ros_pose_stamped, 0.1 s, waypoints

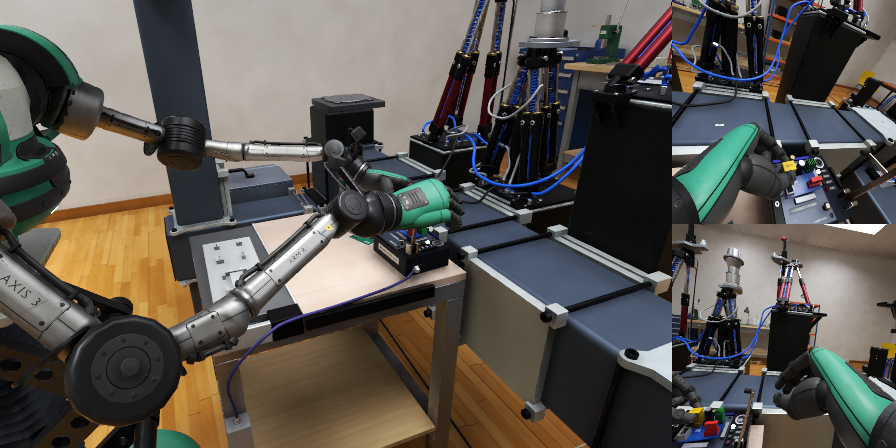R 704 -82 915, 60 47 -64, 80 -27 54, 3, tips 15 38 124, 21 56 125, 4 56 125, -12 56 122, -28 59 110. L 738 78 840, 8 -78 -62, -99 -12 3, 2, tips 16 -34 124, 16 -59 125, 7 -45 63, -10 -43 56, -22 -42 50. Base. Camera 326 -696 1221, 27 87 -42, 95 -31 -3
right_pose: {position: {x: 0.7042, y: -0.0820, z: 0.9155}, orientation: {x: 0.677, y: 0.604, z: 0.421, w: 0.026}}
right_gripper: {position: 0.0029}
right_thumb: {thumb_x: 0.0151, thumb_y: 0.0378, thumb_z: 0.1244}
right_index: {index_x: 0.0208, index_y: 0.0555, index_z: 0.1254}
right_middle: {middle_x: 0.0043, middle_y: 0.0558, middle_z: 0.1254}
right_ring: {ring_x: -0.0123, ring_y: 0.0563, ring_z: 0.1217}
right_little: {little_x: -0.0277, little_y: 0.0586, little_z: 0.1096}
left_pose: {position: {x: 0.7376, y: 0.0776, z: 0.8401}, orientation: {x: 0.679, y: -0.590, z: 0.319, w: 0.299}}
left_gripper: {position: 0.0023}
left_thumb: {thumb_x: 0.0160, thumb_y: -0.0344, thumb_z: 0.1244}
left_index: {index_x: 0.0157, index_y: -0.0587, index_z: 0.1251}
left_middle: {middle_x: 0.0065, middle_y: -0.0448, middle_z: 0.0630}
left_ring: {ring_x: -0.0103, ring_y: -0.0428, ring_z: 0.0556}
left_little: {little_x: -0.0219, little_y: -0.0418, little_z: 0.0504}
base: {forward: 0.0000, left: 0.0000, turn_left: 0.000}

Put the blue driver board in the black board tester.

right_pose: {position: {x: 0.7045, y: -0.0820, z: 0.9152}, orientation: {x: 0.677, y: 0.605, z: 0.418, w: 0.026}}
right_gripper: {position: 0.0028}
right_thumb: {thumb_x: 0.0150, thumb_y: 0.0378, thumb_z: 0.1245}
right_index: {index_x: 0.0207, index_y: 0.0556, index_z: 0.1247}
right_middle: {middle_x: 0.0043, middle_y: 0.0557, middle_z: 0.1253}
right_ring: {ring_x: -0.0123, ring_y: 0.0569, ring_z: 0.1217}
left_pose: {position: {x: 0.7360, y: 0.0749, z: 0.8383}, orientation: {x: 0.679, y: -0.599, z: 0.319, w: 0.281}}
left_gripper: {position: 0.0000}
left_thumb: {thumb_x: 0.0169, thumb_y: -0.0515, thumb_z: 0.1184}
left_index: {index_x: 0.0186, index_y: -0.0409, index_z: 0.1181}
left_middle: {middle_x: 0.0065, middle_y: -0.0449, middle_z: 0.0631}
left_ring: {ring_x: -0.0104, ring_y: -0.0430, ring_z: 0.0553}
left_little: {little_x: -0.0212, little_y: -0.0410, little_z: 0.0510}
base: {forward: 0.0002, left: 0.0000, turn_left: 0.000}
